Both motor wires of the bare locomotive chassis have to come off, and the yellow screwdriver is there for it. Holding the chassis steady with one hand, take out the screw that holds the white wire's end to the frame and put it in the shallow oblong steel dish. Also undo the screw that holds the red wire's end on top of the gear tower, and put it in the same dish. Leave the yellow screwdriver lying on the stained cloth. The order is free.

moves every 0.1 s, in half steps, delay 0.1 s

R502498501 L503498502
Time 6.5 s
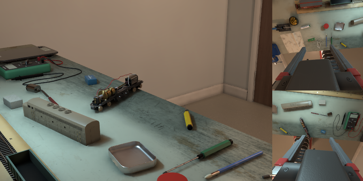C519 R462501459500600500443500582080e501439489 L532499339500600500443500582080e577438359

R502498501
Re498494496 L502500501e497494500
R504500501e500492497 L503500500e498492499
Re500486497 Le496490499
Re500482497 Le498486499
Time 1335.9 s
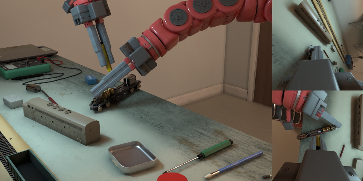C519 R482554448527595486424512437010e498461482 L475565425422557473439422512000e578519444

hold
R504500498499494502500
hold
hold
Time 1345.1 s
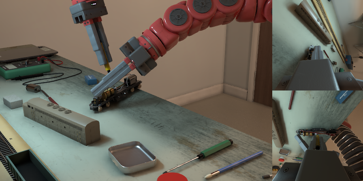C519 R481553448527596487557495582010e494451473 L475565425422557473439422512000e578519444

hold
R506498499
hold
hold
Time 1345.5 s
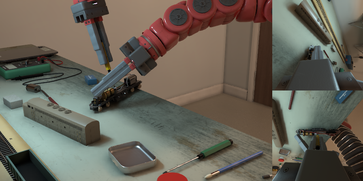C519 R482553448526596487557496582010e495451474 L475565425422557473439422512000e578519444

hold
R504496501499496502500
R504496498499490502500e506514512
R506498499496488502500
R505500497496486502500
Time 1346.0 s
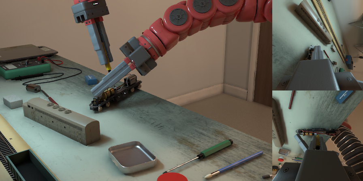C519 R482553448526596488555496583010e495452474 L475565425422557473439422512000e578519444

R502500497496488502500
R502498497496488502500
R504498498496490502500
R504498501496492502500
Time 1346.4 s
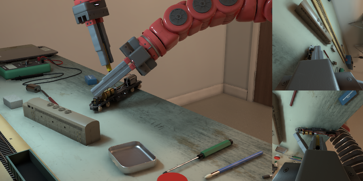C519 R482554448526596488549498587010e496454476 L475565425422557473439422512000e578519444

R503498500499494502500
hold
hold
hold
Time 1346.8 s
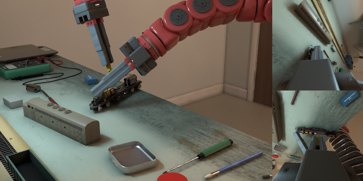C519 R482554448525596487546500589010e496454476 L475565425422557473439422512000e578519444

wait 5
R506498499
hold
hold
hold
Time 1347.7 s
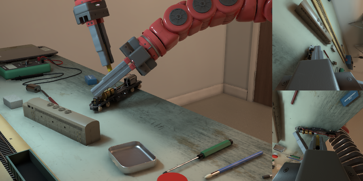C519 R483554448526596488545500589010e496454476 L475565425422557473439422512000e578519444

hold
hold
hold
hold
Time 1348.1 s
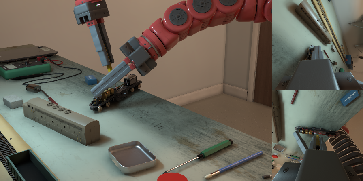C519 R483554448526596487545500589010e496454476 L475565425422557473439422512000e578519444

R501496498
hold
hold
hold
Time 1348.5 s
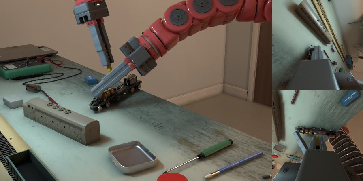C519 R482554448525596487545500589010e496454476 L475565425422557473439422512000e578519444

hold
hold
hold
hold
R504498501
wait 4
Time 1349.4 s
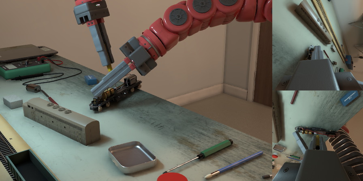C519 R483554448526596488545500589010e496454476 L475565425422557473439422512000e578519444

hold
hold
hold
R501496498
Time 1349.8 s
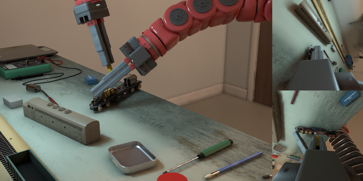C519 R483554448526596487545500589010e496454476 L475565425422557473439422512000e578519444

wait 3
R503498500
hold
hold
R503498500
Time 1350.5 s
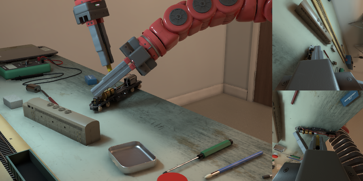C519 R482554448525596487545500589010e496454476 L475565425422557473439422512000e578519444

hold
hold
R503498500
hold
hold
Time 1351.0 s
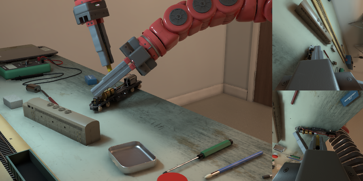C519 R482554448525596487545500589010e496454476 L475565425422557473439422512000e578519444

hold
hold
hold
hold
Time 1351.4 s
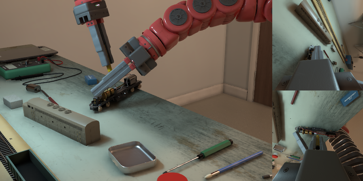C519 R482554448525596487545500589010e496454476 L475565425422557473439422512000e578519444

hold
hold
hold
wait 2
R503500500
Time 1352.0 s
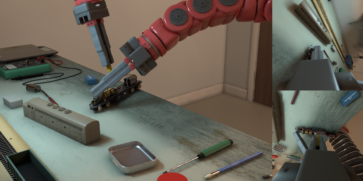C519 R482554448525596487545500589010e496454476 L475565425422557473439422512000e578519444

hold
hold
R503500500496486502500
R501500498493476502500
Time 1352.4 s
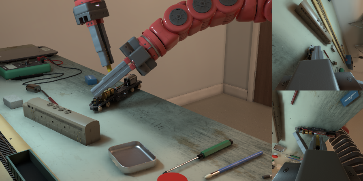C519 R482554448526596487545500589010e496454476 L475565425422557473439422512000e578519444

R501500498493476502500
R504500498496486502500
hold
hold
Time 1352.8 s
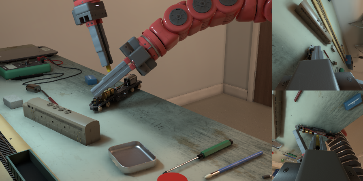C519 R482554448526596487535503594010e496456477 L475565425422557473439422512000e578519444

hold
hold
R506500499496488502500e502514507
R506500499492476504500
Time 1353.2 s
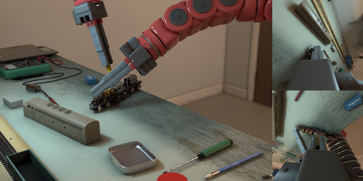C519 R482554448526596487534503594010e496456477 L475565425422557473439422512000e578519444

R504500498493476502500
hold
hold
hold
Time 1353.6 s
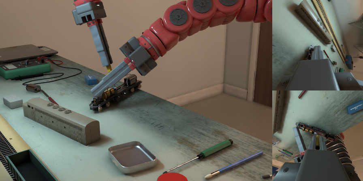C519 R482554448526596487524506597010e497457479 L475565425422557473439422512000e578519444

R506500499499500502500
hold
R504500501
hold
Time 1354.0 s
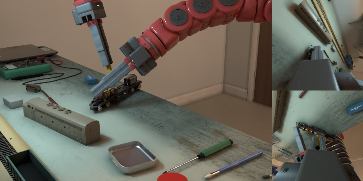C519 R482554448525596487523507597010e497457479 L475565425422557473439422512000e578519444

hold
R503500500496488502500
R504500498495476503500
R504500498495478503500
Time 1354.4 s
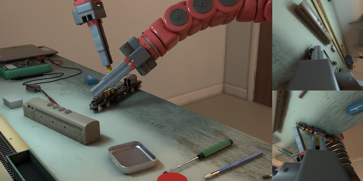C519 R482554448525596487522508597010e497457479 L475565425422557473439422512000e578519444

R504500498496486502500
hold
hold
hold
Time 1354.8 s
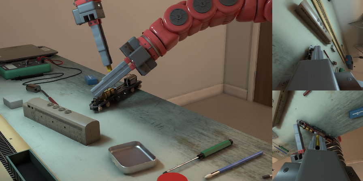C519 R482554448525596487512510599010e498458480 L475565425422557473439422512000e578519444

R504500498496486502500
R504500498495476503500
R504500498495478503500
R504500498496486502500
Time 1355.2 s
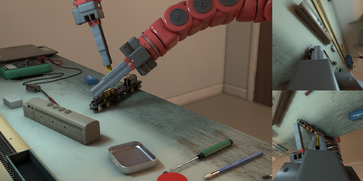C519 R482554448525596487506512599010e498459480 L475565425422557473439422512000e578519444

hold
hold
hold
R503500500496488502500
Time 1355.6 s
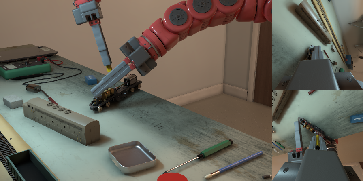C519 R482554448526596487500514599010e498459481 L475565425422557473439422512000e578519444

R502500497495476503500
R502500497495476503500
hold
R504500498
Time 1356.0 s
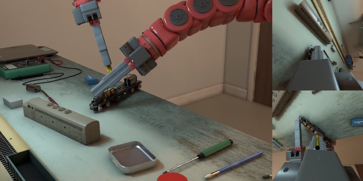C519 R482554448526596487491516598010e498460481 L475565425422557473439422512000e578519444

hold
hold
R503500500496488502500
R504500501492478504500
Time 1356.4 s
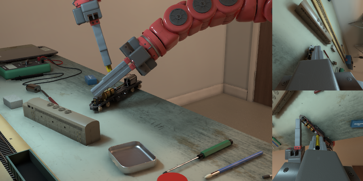C519 R482554447525596487488516598010e498460481 L475565425422557473439422512000e578519444

R504500501492478504500
hold
hold
hold
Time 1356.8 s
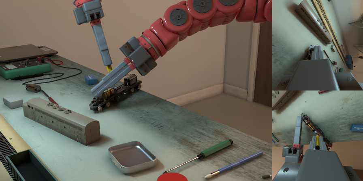C519 R482554448525596486478520596010e499461482 L475565425422557473439422512000e578519444

hold
R502500497497486500500
R501500498493476502500
R502500497495476503500
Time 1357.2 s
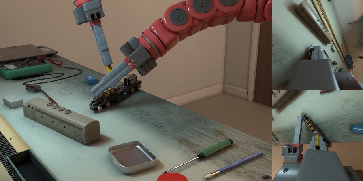C519 R482554448526596486474520594010e499461482 L475565425422557473439422512000e578519444

hold
R504500498499494502500
hold
hold
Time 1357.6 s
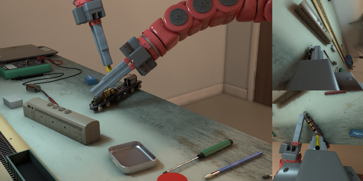C519 R482554447525596486466522591010e499462482 L475565425422557473439422512000e578519444

hold
hold
hold
hold
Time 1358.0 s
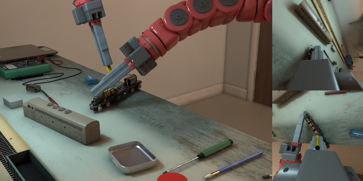C519 R482554447525596486465522591010e499462482 L475565425422557473439422512000e578519444

hold
hold
R504498501
hold
hold
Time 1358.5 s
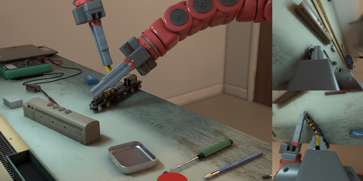C519 R482554447525596486465522591010e499462482 L475565425422557473439422512000e578519444

hold
hold
hold
hold
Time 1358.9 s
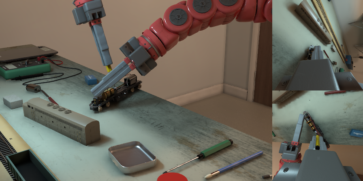C519 R482554448525596486466522591010e499462483 L475565425422557473439422512000e578519444

hold
hold
hold
R506498499
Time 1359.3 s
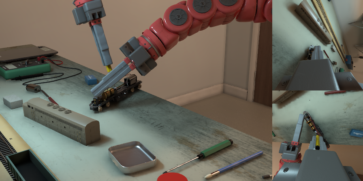C519 R482554448525596486466522591010e499462483 L475565425422557473439422512000e578519444

hold
hold
hold
hold
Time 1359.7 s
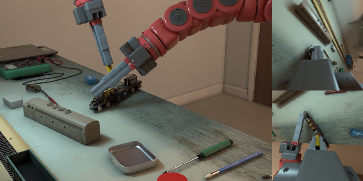C519 R483554448525596486466522591010e499462483 L475565425422557473439422512000e578519444

R503500500496486502500
R503500500493476502500
R503500500493476502500
hold
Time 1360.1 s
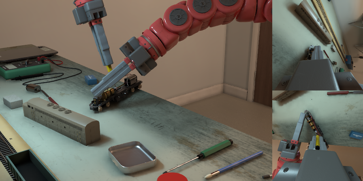C519 R482554448526596486459524588010e499463483 L475565425422557473439422512000e578519444

hold
hold
hold
hold
